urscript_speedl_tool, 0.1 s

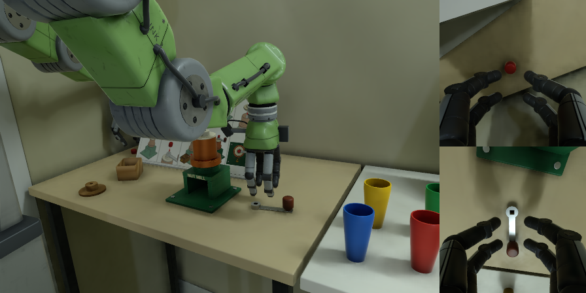R 78 304 670, 0 100 1, 34 -1 94, 31, tips 18 -24 146, 18 24 147, -18 24 147, -18 -23 146. L -339 311 1141, -7 99 13, -88 0 -48, 30, tips 18 23 147, 18 -23 146, -18 -23 147, -18 23 147. Base. Camera 1160, -2 30 95, 100 6 0

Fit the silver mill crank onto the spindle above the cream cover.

speedl(in_tool([0.000, 0.000, 0.000, 0.00, 0.00, 0.00]), a=5) # right
rq_move(191) # right
set_thumb([0.000, 0.000, 0.000]) # right
set_index([0.000, 0.000, 0.000]) # right
set_middle([0.000, 0.000, 0.000]) # right
set_ring([0.000, 0.000, 0.000]) # right
speedl(in_tool([0.000, 0.000, 0.000, 0.00, 0.00, 0.00]), a=5) # left
rq_move(195) # left
set_thumb([0.000, 0.000, 0.000]) # left
set_index([0.000, 0.000, 0.000]) # left
set_middle([0.000, 0.000, 0.000]) # left
set_ring([0.000, 0.000, 0.000]) # left
set_base([0.000, 0.000, 0.00])
